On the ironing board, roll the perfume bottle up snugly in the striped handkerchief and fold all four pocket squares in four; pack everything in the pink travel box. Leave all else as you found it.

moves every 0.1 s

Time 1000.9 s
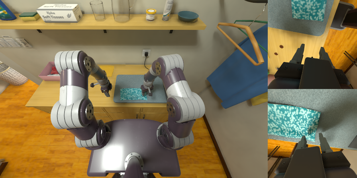C558 R525682351500600499595501531046e534564317 L443670348500600500499500400054e448554309 E500557

R498503507501517500500 L474497507
R498504507500517500500 L473498508
R497505507500517500500 L472498509
R497505506500516500500 L473498508
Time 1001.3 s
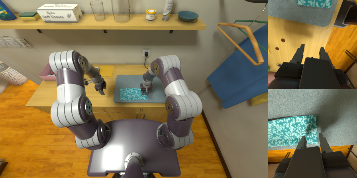C558 R524684354500600499600500506046e533567319 L431670352500600500499500400054e441556311 E500557

R498502503501510500500 L483499504
R500500500501504500500
hold
L501498499
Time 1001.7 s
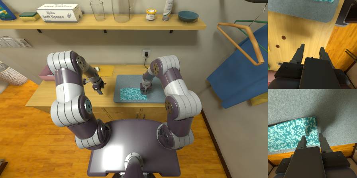C558 R524684355500600500600500499046e533568319 L429670352499600500499500400054e439557311 E500557

hold
hold
L501499500
L502499500
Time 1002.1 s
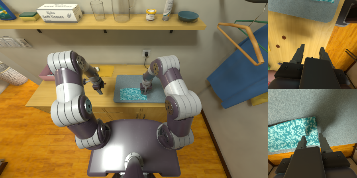C558 R524684355500600500600500499046e533568319 L429669353499600500499500400054e439557311 E500557

hold
hold
hold
R489496491500500500478
R477494484
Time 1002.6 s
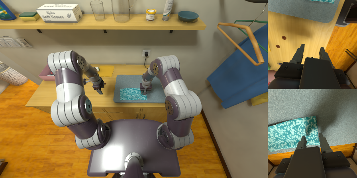C558 R522684354500600500600500499042e531567318 L429670353499600500499500400054e439557311 E500557

R473494481
R474495481
R476497484
R477499486500500500496
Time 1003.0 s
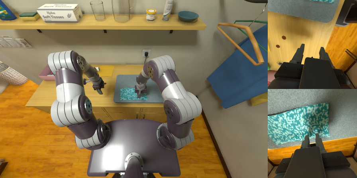C558 R511682347500600500600500499024e525565314 L429669353499600500499500400054e439557312 E500557

R477501486
R477503487
R480505489
R486508491
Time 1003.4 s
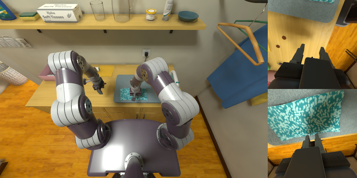C558 R501684342501600500600499499020e518566312 L429670353499600500499500400054e439557311 E500557

R493510495
R498511498
R501508500
R501503502
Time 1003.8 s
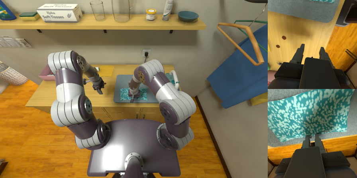C558 R499688341501600500600499499020e516569313 L429670353499600500499500400054e439557311 E500557

R501500504
R501499506
R501499507
R501500507
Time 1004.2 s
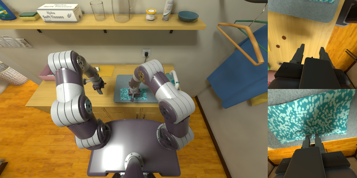C558 R499688343501600500600499499020e516570314 L429670353499600500499500400054e439557311 E500557

R501500506
R501500504
R501501504
R501501504
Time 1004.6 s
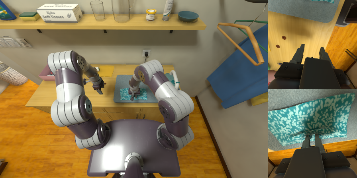C558 R499689346501600500600499499020e517571316 L429670353499600500499500400054e439557311 E500557

R501502504
R501502503
R501501502
hold
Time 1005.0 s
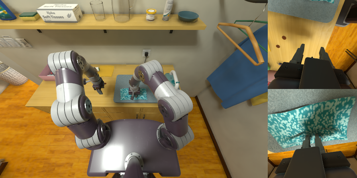C558 R500690347501600500600499499020e517572317 L429670353499600500499500400054e439557311 E500557

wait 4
R501499499
hold
hold
hold
R501500499
R501501499
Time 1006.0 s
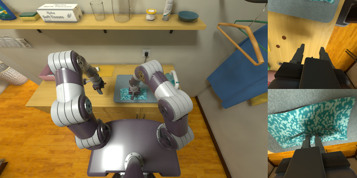C558 R500690348500600500600500499020e517572317 L429670353499600500499500400054e439557311 E500557

hold
R501500498
R501500496
R501501495
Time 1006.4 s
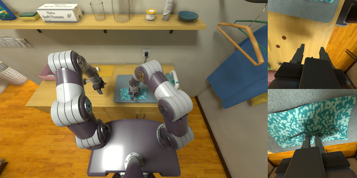C558 R500690347500600500600500499020e517572317 L429670353499600500499500400054e439557311 E500557

R500501495
R500501495
R501501495
R501501494
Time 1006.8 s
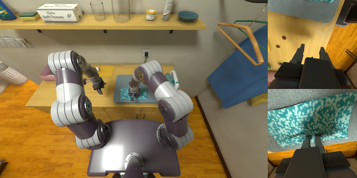C558 R500691345500600500600500499020e516572316 L429670353499600500499500400054e439557311 E500557

R501501494
R501501493
R502501493
R502501494
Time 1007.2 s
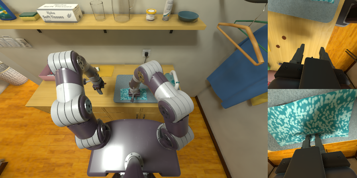C558 R500691344500600500600500499020e516572315 L429670353499600500499500400054e439557311 E500557

R501501494
R501501493
R502501493
R502501494
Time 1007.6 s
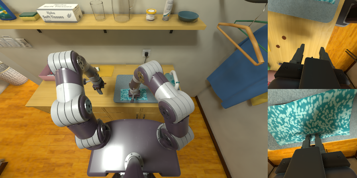C558 R500691342500600500600500499020e516571314 L429670353499600500499500400054e439557311 E500557

hold
hold
hold
R501495498
R501491498499499501500
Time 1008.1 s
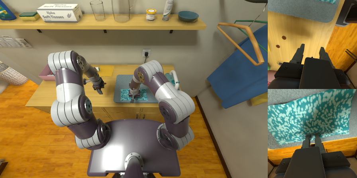C558 R500689341500600500600500499020e516570314 L429670353499600500499500400054e439557311 E500557

R500489502
R501490506
R501493508
R501498508
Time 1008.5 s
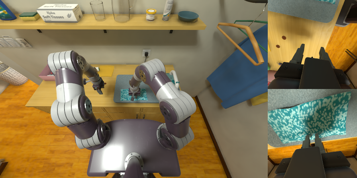C558 R499686344499600499600501500020e517568314 L429669353499600500499500400054e439557311 E500557

R501500506
R501501504
R501502502
R501504500
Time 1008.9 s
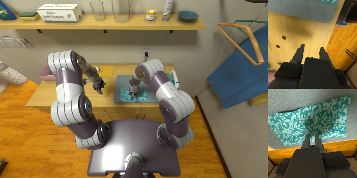C558 R500687346499600499600501500020e517570315 L429670353499600500499500400054e439557311 E500557

R501507499
R500508499
R500505499
R501501499
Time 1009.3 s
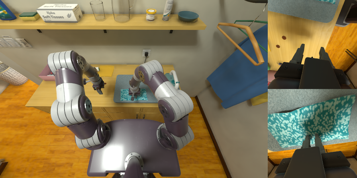C558 R499690346500600499600500500020e517572316 L429670353499600500499500400054e439557311 E500557

hold
hold
hold
R501492499501501500500
R502486500501501499516
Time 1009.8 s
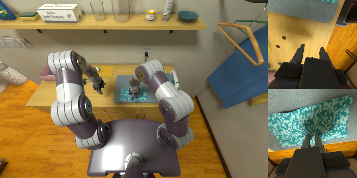C558 R500688346500600500600500499020e517571315 L429670353499600500499500400054e439557311 E500557

R510485503
R520488506
R530491509
R536494511500500500528
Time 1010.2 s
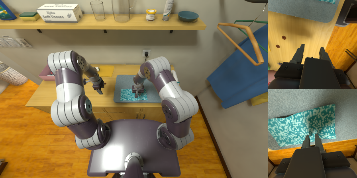C558 R509684349500600500600500499027e522567315 L429670353499600500499500400054e439557311 E500557

R534497510
R529500508500498499500
R526503507
R523504506500498500500
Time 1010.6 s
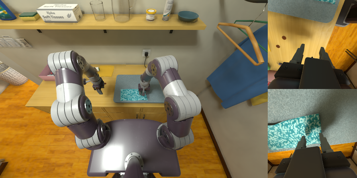C558 R521684353500600500600500501048e530567318 L429670353499600500499500400054e439557311 E500557

R515503503
hold
hold
R500499499
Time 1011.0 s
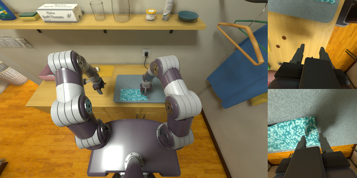C558 R523685354500600500600500502048e532568319 L429669353499600500499500400054e439557311 E500557

hold
hold
R501504503501498500503
R501509505501497501500
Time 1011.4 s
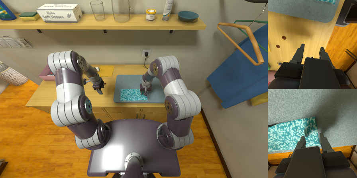C558 R523686355500600501600500504051e532568320 L429669353499600500499500400054e439557311 E500557

R501510503500497501500
R501508501
R500505499
R500503498
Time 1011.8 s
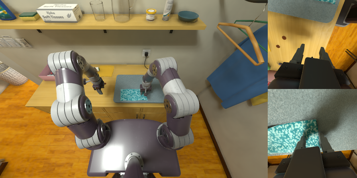C558 R523689356499600500600501506051e532571322 L429670353499600500499500400054e439557311 E500557

hold
hold
R501500500
hold
hold
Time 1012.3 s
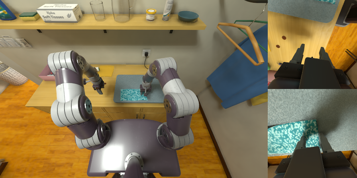C558 R523690356499600500600501506051e532572322 L429670353499600500499500400054e439557311 E500557

R500500499
R500502499
R500503499
R500502499500500500493
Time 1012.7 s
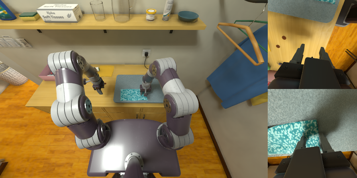C558 R523691356499600500600501506049e532573322 L429669353499600500499500400054e439557311 E500557

R499502499
R498502499500500500492
R497502499
R497502499500500500493
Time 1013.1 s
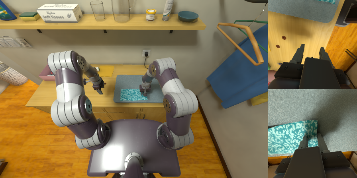C558 R522691356499600500600501506029e532573323 L429670353499600500499500400054e439557312 E500557

R496502498
R496503498500500499493
R495502498
R496503498500500500494
